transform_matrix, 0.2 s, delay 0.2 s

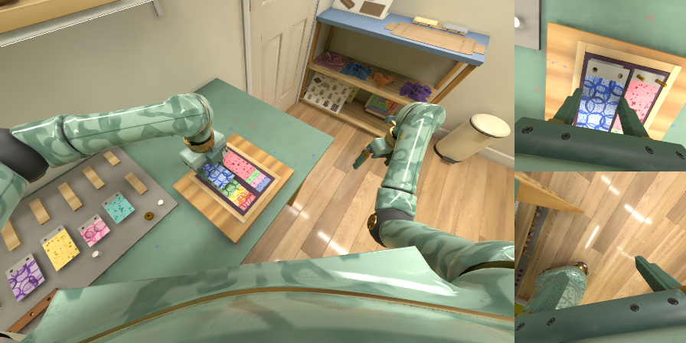R 439 -457 15, 0 0 -100, 0 -100 0, 110. L 432 99 87, 0 1 -100, 71 -71 0, 57. Base. Camera 144 -8 532, 51 -6 -86, -11 -99 0
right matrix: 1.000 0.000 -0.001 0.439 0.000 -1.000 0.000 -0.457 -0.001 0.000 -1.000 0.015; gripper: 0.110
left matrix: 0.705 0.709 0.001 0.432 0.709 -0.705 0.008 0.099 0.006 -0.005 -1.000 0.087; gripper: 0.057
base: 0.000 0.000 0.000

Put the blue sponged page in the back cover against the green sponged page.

right matrix: 1.000 0.000 0.000 0.439 0.000 -1.000 0.000 -0.457 0.000 0.000 -1.000 0.015
left matrix: 0.705 0.709 0.000 0.432 0.709 -0.705 0.005 0.097 0.004 -0.003 -1.000 0.085; gripper: 0.047
